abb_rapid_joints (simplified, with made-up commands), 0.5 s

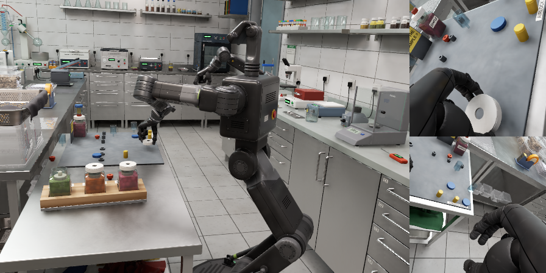R joints 85 80 -54 119 -92 83 -155, 399 -338 302, 0 0 -100, 97 25 0, 30, tips 15 25 125, 24 69 126, 6 69 125, -10 40 66, -21 39 60. L joints 96 13 -115 90 54 -58 89, 533 -13 52, 0 0 -100, -99 11 0, 52, tips 15 -12 125, 24 -79 125, 6 -79 125, -10 -40 60, -21 -39 54. Torso joints 332. Base. Camera -530 1485 585, 43 -86 -26, -89 -45 5
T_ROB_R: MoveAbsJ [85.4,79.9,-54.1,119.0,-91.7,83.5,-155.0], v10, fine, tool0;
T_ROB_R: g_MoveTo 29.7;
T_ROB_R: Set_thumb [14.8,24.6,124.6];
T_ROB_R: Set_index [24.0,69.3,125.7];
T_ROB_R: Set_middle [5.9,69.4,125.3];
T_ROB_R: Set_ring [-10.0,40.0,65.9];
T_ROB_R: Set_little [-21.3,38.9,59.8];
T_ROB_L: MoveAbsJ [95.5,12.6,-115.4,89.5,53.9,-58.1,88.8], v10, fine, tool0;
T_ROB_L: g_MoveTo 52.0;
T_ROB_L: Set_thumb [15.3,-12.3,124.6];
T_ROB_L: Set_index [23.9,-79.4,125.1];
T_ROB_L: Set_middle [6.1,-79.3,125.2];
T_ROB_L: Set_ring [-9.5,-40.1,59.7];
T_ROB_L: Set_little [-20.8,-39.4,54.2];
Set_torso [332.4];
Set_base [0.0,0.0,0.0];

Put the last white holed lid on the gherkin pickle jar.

T_ROB_R: MoveAbsJ [85.1,80.0,-54.3,119.2,-91.9,83.1,-154.9], v10, fine, tool0;
T_ROB_R: g_MoveTo 30.1;
T_ROB_R: Set_thumb [15.0,24.3,125.0];
T_ROB_R: Set_index [24.0,69.4,125.7];
T_ROB_R: Set_middle [5.8,69.5,125.4];
T_ROB_R: Set_ring [-10.3,40.8,65.3];
T_ROB_R: Set_little [-21.0,38.9,59.9];
T_ROB_L: MoveAbsJ [98.1,18.6,-116.1,96.3,53.8,-63.4,95.7], v100, fine, tool0;
T_ROB_L: g_MoveTo 37.6;
T_ROB_L: Set_thumb [16.5,-32.6,121.5];
T_ROB_L: Set_index [22.8,-68.0,123.5];
T_ROB_L: Set_middle [6.1,-69.1,123.1];
T_ROB_L: Set_ring [-9.5,-41.0,57.3];
T_ROB_L: Set_little [-21.0,-40.8,51.5];
Set_torso [334.6];
Set_base [-0.1,0.1,0.0];
